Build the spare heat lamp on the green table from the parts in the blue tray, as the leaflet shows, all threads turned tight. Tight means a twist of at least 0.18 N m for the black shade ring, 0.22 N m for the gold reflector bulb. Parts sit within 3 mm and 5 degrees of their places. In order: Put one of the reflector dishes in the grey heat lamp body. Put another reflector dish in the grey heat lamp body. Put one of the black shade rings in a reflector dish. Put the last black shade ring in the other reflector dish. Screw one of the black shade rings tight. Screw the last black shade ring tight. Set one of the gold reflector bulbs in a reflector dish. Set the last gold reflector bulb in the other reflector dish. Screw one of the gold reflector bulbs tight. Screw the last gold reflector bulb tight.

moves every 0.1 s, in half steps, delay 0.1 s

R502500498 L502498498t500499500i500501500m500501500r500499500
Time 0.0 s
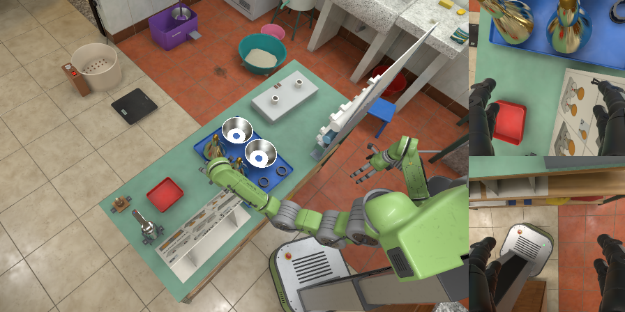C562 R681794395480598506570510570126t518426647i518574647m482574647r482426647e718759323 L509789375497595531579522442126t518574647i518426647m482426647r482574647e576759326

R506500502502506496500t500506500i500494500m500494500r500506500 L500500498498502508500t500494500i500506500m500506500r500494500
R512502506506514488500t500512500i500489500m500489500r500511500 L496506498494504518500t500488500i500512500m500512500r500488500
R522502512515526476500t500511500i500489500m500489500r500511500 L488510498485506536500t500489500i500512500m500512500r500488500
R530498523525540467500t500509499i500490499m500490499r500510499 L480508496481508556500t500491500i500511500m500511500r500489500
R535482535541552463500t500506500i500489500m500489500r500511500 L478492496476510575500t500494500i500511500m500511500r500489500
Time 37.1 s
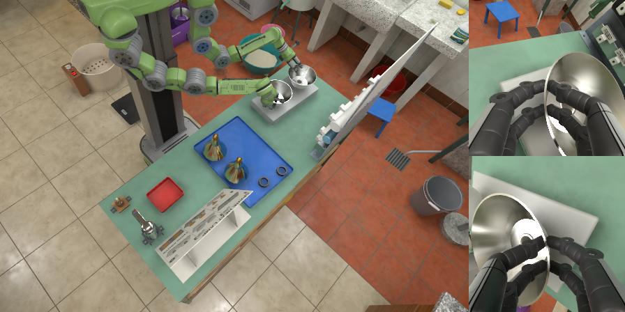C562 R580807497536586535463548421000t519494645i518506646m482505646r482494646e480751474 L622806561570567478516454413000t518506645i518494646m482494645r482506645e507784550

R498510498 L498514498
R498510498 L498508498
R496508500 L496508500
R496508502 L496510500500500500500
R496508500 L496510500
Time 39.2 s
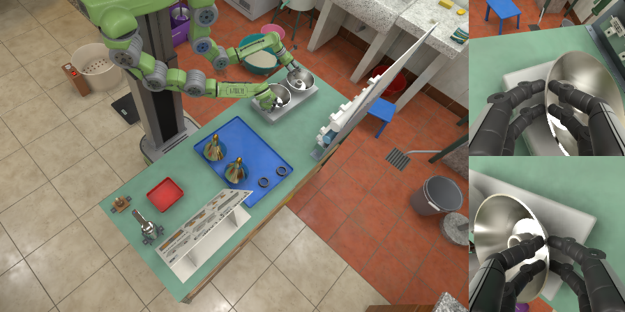C562 R580813496537586535463548421002t518491646i518509646m482508646r482490646e479754473 L620813561570568478516455412002t518509645i518491646m482491646r482510646e505786550

R474452481t500490501m500511501r500490500 L452448503502506500500t500510501i500490500r500513500
R476450481 L446434495504512500500t500503501i500496501m500496501r500505501
R482460486i500504500 L445424477508518500500t500504501i500495501m500495501r500505501
R490466490t500497500i500504500m500504500r500497500 L449422459512526500500t500509501i500491501m500490501r500508501
R498460494t500492500i500509500m500508500r500492500 L457432433514534500500t500515500i500485500m500485500r500513500
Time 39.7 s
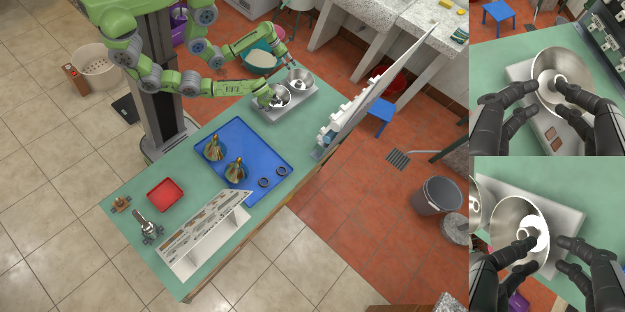C562 R575801491537586535463548421023t518480646i518519646m482519647r482480646e475753471 L608797559568569475508459409022t518519646i518481646m482481647r482520647e499784548

R506444498t500487500i500513500m500513500r500487500 L466448411516538500500t500517500i500482500m500482500r500517500
R514416498t500484500i500517500m500517500r500483500 L474468393516538500500t500517500i500483500m500483500r500517500
R516396498t500488500e530446499 L481486382514536498500t500511500i500488500
R518378498r500492500e534434499 L485500372512536498500
R520372498e536420499 L487506368510536498500
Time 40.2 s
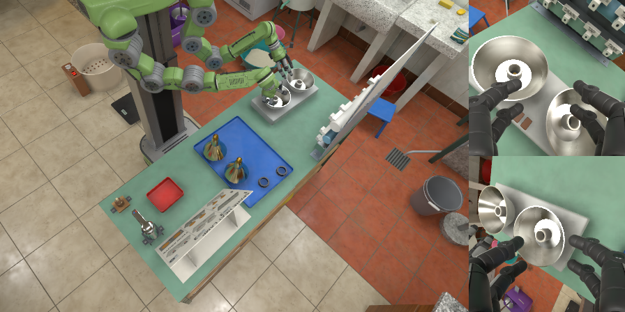C562 R578782490537586535463548421059t518462646i518537647m482537647r482463646e478744471 L600789533559573465478473406067t518542647i518459647m482459647r482542647e498782545

R522368498e538408499 L489506368510538496500
R520370498 L489508370510538496500
R520370498 L489508368510536494500
R518368498 L489508368508536494500
R518368496e534398497 L485510368506536494500
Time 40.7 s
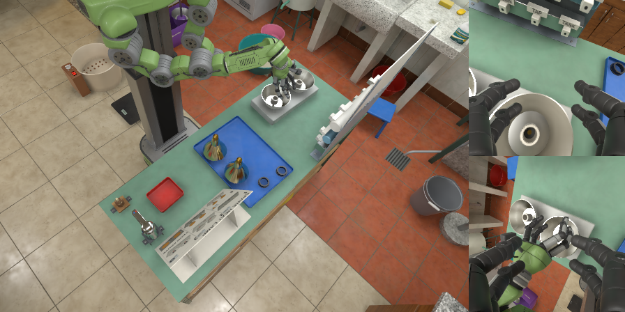C562 R585747490536586535463548421062t518461646i518539647m482539647r482461646e488720471 L598791498549575455448484416070t518543647i518457647m482458647r482543647e501782540

R516372498 L483510370506534494500
R508394506 L477514371506530494500
R494424514 L471518373504526494500
R478472518 L463524375502522494500
R464520515 L457528377500520496500
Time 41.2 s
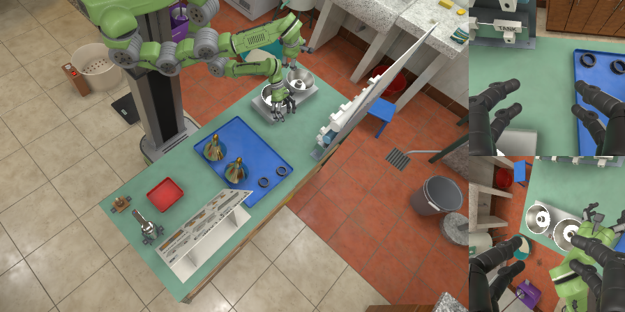C562 R587721491536586535463548421062t518461646i518539647m482539647r482461646e493696471 L593795464539576448427491432070t518543647i518457647m482458647r482543647e506781531

R454570511 L455530377500518496500
R450602505 L455532377502516496500
R450622497 L455532377502516494500
R452624491 L455532377500516494500
R452626489 L455532379500516496500
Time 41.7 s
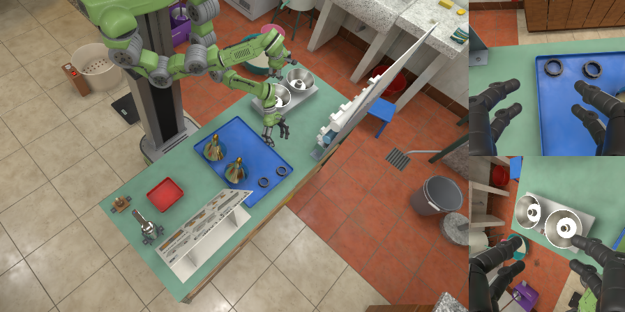C562 R576744493537586535463548421062t518461646i518539647m482539647r482461646e483717472 L582804432534576445417496444070t518543647i518457647m482458647r482543647e508780520

R454624489 L453530379500516496500
R458612491 L455528383500516496500
R464594493 L458528391500514496500
R472570493 L464522409500512496500
R480546496 L472516431500508496500
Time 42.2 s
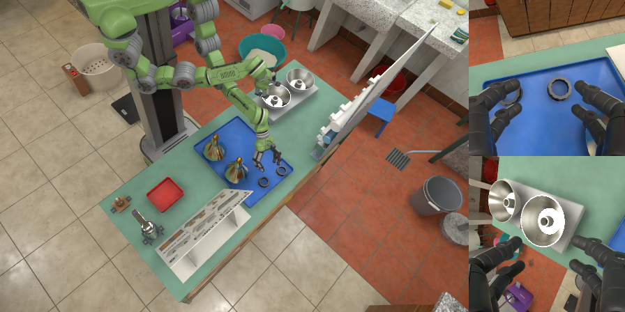C562 R566773490537586535463548421062t518461646i518539647m482539647r482461646e470740471 L571813402529576442411499455070t518543647i518457647m482458647r482543647e511775504

R488522500 L483508460498506498500
L490504482
Re508518498 Le504516490
R498498502 L496498500500500500500
hold
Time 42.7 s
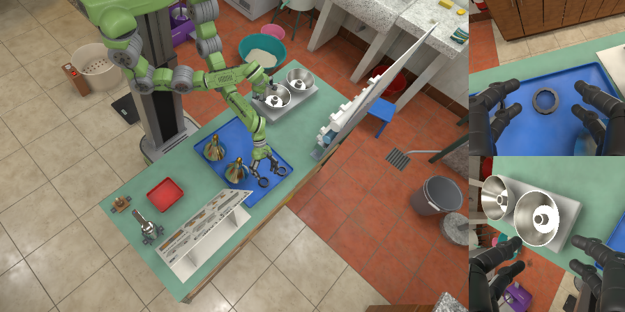C562 R565777490537586535463548421062t518461646i518539647m482539647r482461646e467745471 L568814394527575440409500458070t518543647i518457647m482458647r482543647e511772498

hold
L500508496
L502518492
L504532490
L506540486
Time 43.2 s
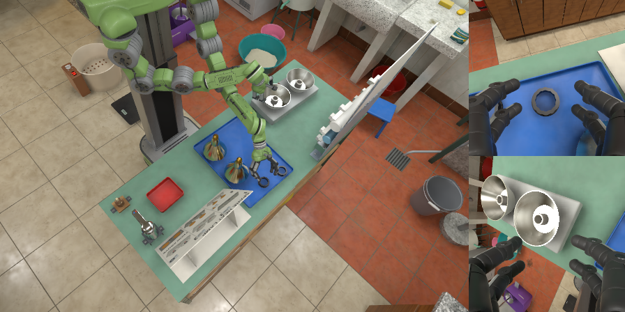C562 R565777490537586535463548421062t518461646i518539647m482539647r482461646e468746471 L569817393527576441409500458070t518543647i518457647m482458647r482543647e512771497

L508548486
L508546484t500497500i500503500m500502500r500498500
L504538488t500492500i500508500m500508500r500492500
L500526494t500488500i500512500m500512500r500488500
L498512498t500488500i500512500m500512500r500488500
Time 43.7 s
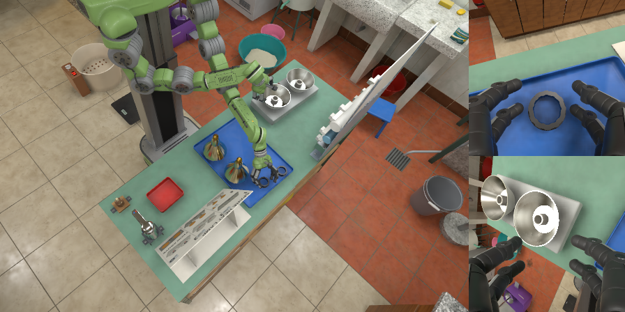C562 R565777490536586535463548421062t518461646i518539647m482539647r482461646e468746471 L571829389527576441409500458060t518538647i518462647m482462647r482539647e514768492

L498504500t500488500i500512500m500512500r500488500
Lt500488500i500512500m500501500r500500499
Lt500499499i500503499m500506498r500494498
Lt500498498i500507497m500514496r500486496
Lt500494497i500512495m500521494r500479495
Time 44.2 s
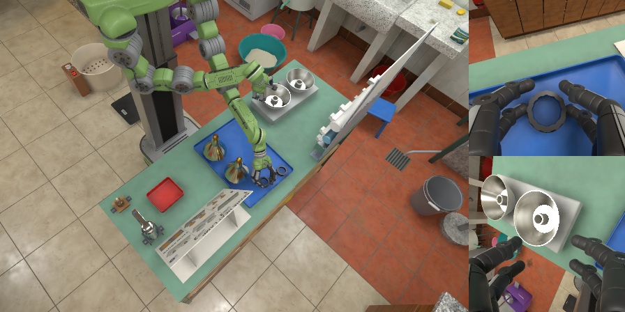C562 R564777490537586535463548421062t518461646i518539647m482539647r482461646e468746471 L571830389528576441409500458031t518524646i518476646m482467647r482533647e515768492

Lt500491497i500513495m500522494r500478494
Lt500494498m500522494
Lt500498499i500503499
hold
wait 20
R494488494496502498500 L498492500
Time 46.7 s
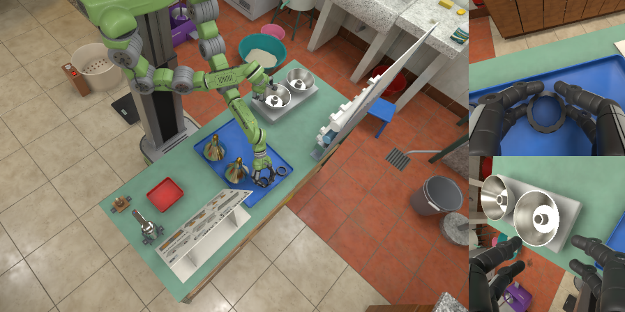C562 R565777490536586535463548421062t518461646i518539647m482539647r482461646e468746471 L571830389528576441409500458011t518516643i518489641m482468646r482532646e515768492

R488472486490504496500t500497500i500503500m500503500r500497500 L498484502
R481450476480506492500t500496500i500504500m500504500r500496500 L500468506
R473430463472508487500 L502454514
R465412451464510487500 L509442530
R461402439458512485500 L519440552
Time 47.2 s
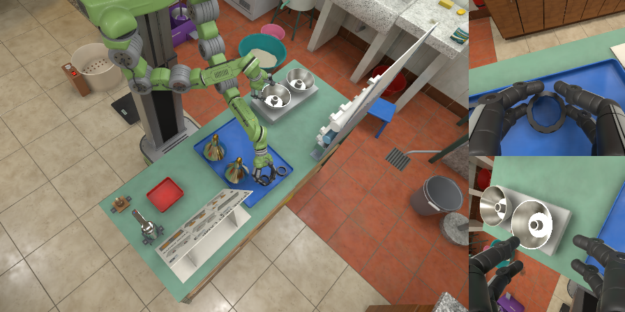C562 R562768484543587522462540417068t518458646i518542647m482542647r482458646e464745472 L571825390527576441409500458011t518516643i518489641m482468646r482532646e514769494

R462404429458512485500 L532444579
R464418419462512487500 L540450597
R464442405468510491500e494508486 L546454609e503512534
R462468397476508493500e495526476 L548456613e505516558
R460498389482506496500e483534468 L547458615e505514556
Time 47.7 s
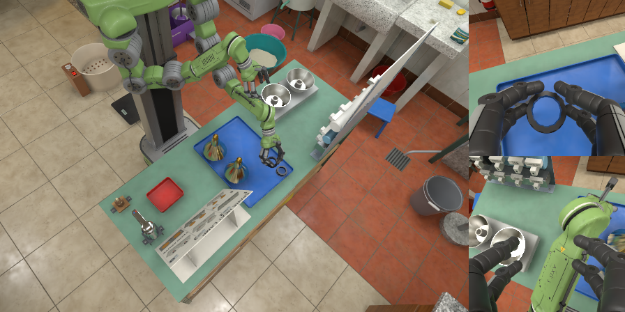C562 R552746463554583489457516411069t518457646i518543647m482542647r482457646e458742472 L580811411528576441409500458011t518516643i518489641m482468646r482532646e514774507

R456522387488506498500e471538463 L547458615e509510550
R453536385490504498500 L547454615
R453544385 L546456613
R454548387494502500500 L542460601
R454548387494504500500 L536468585500502500500
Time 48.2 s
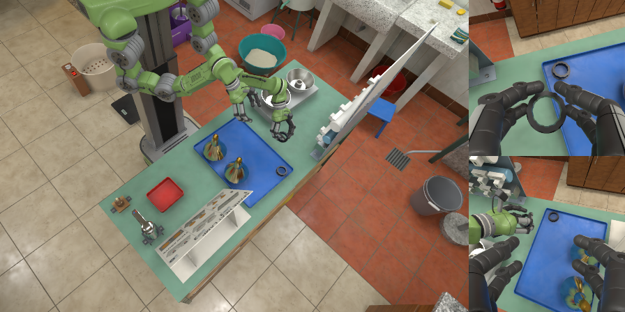C562 R542751433556580479454508411069t518457646i518543647m482542647r482457646e451752463 L593799442528575440409500458011t518516643i518489641m482468646r482532646e515776521

R455548385492504498500 L527476563
R454546387 L515484540
R452548387494502498500 L506492520
R452546387494502498500
R454546387492502498500
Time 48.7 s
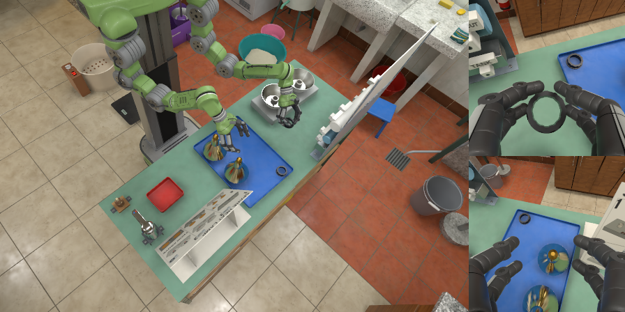C562 R530764403557578474453505412069t518457646i518543647m482542647r482457646e442760454 L599794456527575440409500459011t518516643i518489641m482468646r482532646e518775526

R456546389492504498500
R460542399
R466534415494502498500
R473524437
R481516460
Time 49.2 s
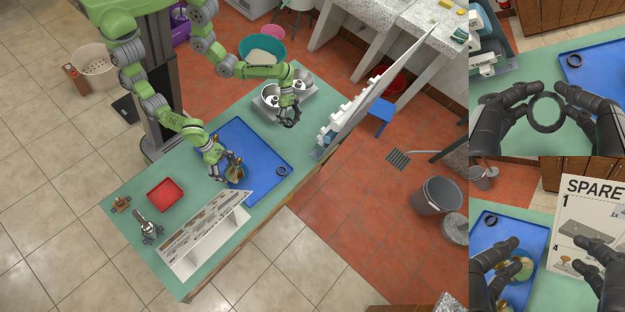C562 R520776375557576470452501412069t518457646i518543647m482542647r482457646e438764446 L599794456527575440409500459011t518516643i518489641m482468646r482532646e518775526

R490506482498502500500
hold
hold
hold
hold
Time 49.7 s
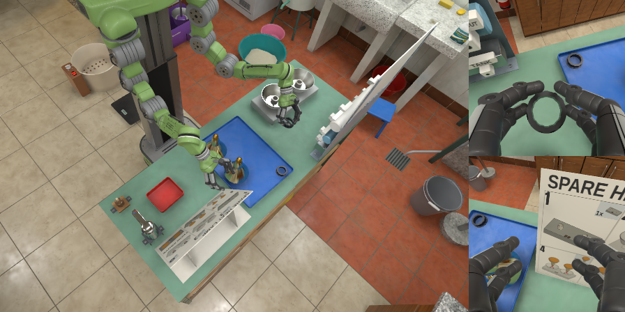C562 R517778369557576468451500413069t518457646i518543647m482542647r482457646e438764444 L599794456527575440409500459011t518516643i518489641m482468646r482532646e518775526

R500498502 L500498502
hold
R500498502
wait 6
B500504507
B499514522
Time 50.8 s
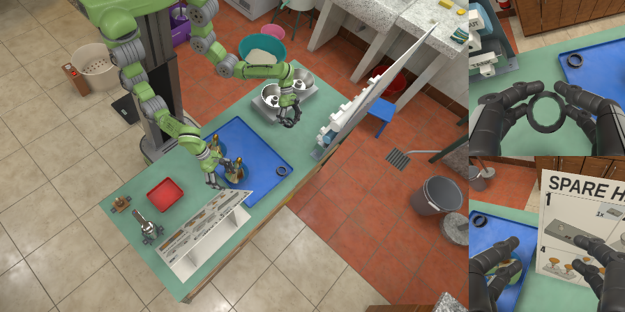C562 R518778369557576468451500413069t518457646i518543647m482542647r482457646e438764444 L599794456527575440409500459011t518516643i518489641m482468646r482532646e518775526

B497525539
R508496512 B496534553
B496540563
B495542567
L498498502500500500500 B495540565
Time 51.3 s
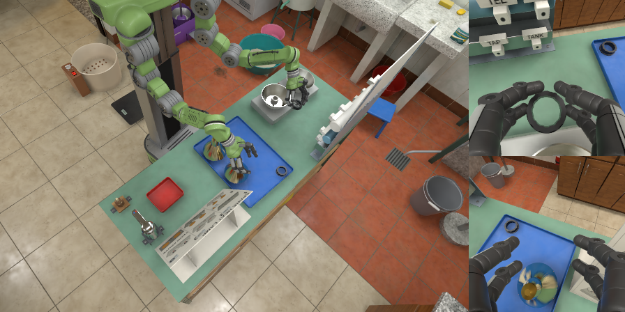C562 R548778394561575477465500406069t518457646i518543647m482542647r482457646e458764456 L616794492536575445416500446011t518516643i518489641m482468646r482532646e525775549

B496535557
B497528544
B498517527
B499506511
hold
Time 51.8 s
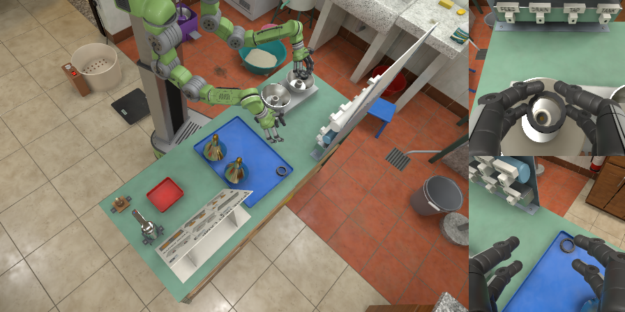C562 R580778432564576488482500402069t518457646i518543647m482542647r482457646e480764474 L628794540545575452427500431011t518516643i518489641m482468646r482532646e528775578

hold
hold
hold
hold
hold
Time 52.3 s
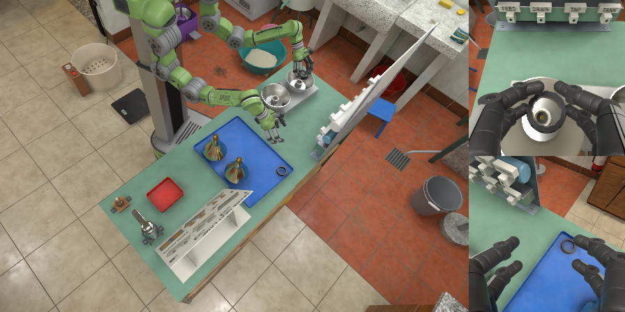C562 R580779430565575489483500402069t518457646i518543647m482542647r482457646e480764475 L628794539545576453428500431011t518516643i518489641m482468646r482532646e528775578

hold
hold
hold
hold
hold
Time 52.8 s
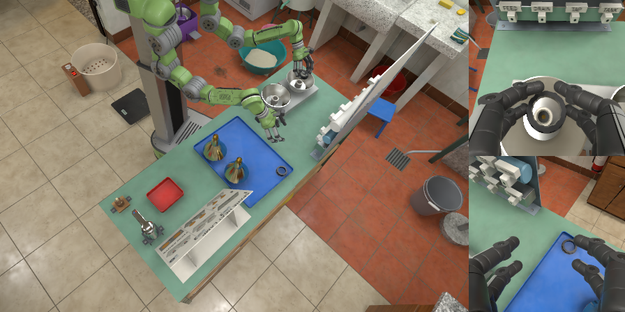C562 R580778431565576489483500402069t518457646i518543647m482542647r482457646e480764475 L628794540545575453428500431011t518516643i518489641m482468646r482532646e528775579

hold
hold
hold
hold
hold
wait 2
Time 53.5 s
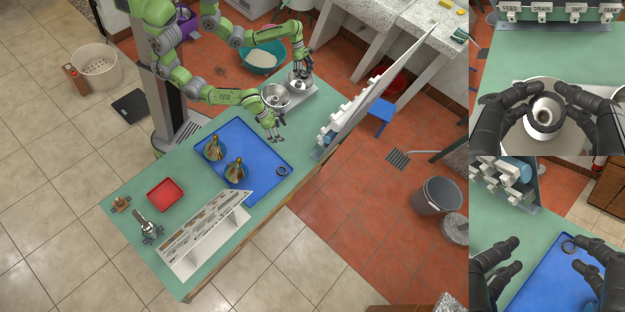C562 R580778431565575489483500402069t518457646i518543647m482542647r482457646e480764475 L628794540545575453428500431011t518516643i518489641m482468646r482532646e528775579

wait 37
R500510494
R506524484500502500500
R513546470500504500500
R517566458500506500500
R523586445500506500500
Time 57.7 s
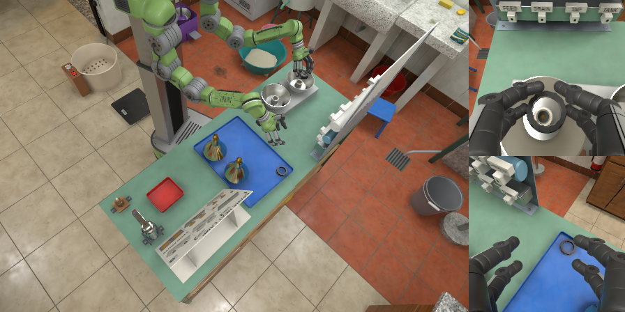C562 R582784428564576488481500402069t518457646i518543647m482542647r482457646e481765473 L628794540545575453428500431011t518516643i518489641m482468646r482532646e528775579

R527598437500508498500
R525598439498508498500
R521588444498508498500
R517566458
R511546472498504498500
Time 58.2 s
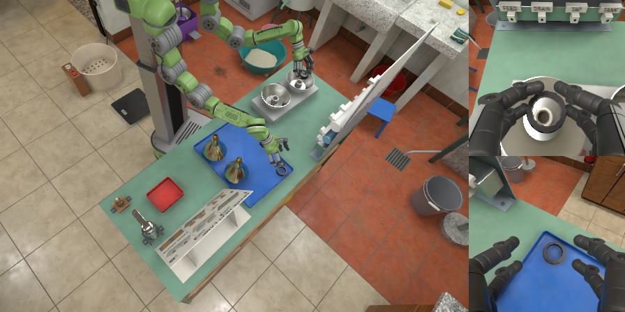C562 R589808412563576485475501403069t518457646i518543647m482542647r482457646e487768467 L628794540545575453428500431011t518516643i518489641m482468646r482532646e528775579

R502524484
hold
hold
R498498502
hold
